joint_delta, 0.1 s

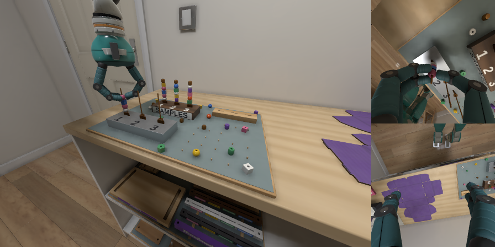R joints 134 73 -66 108 128 -110 -16, 371 -172 388, 0 0 -100, 0 100 0, 126, tips 0 -75 146, 12 74 147, -12 74 147. L joints 68 105 -57 126 -83 76 14, 359 383 81, -5 2 -100, 89 -45 -5, 6, tips 0 13 129, 12 -10 131, -12 -10 131. Torso joints 429. Base. Head 34 29. Camera 178 51 190, 73 49 -48, 56 -83 0

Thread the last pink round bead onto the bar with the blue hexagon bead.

Ri500500500m500500500 L500500500500500500500505t500503500i500497500m500497500
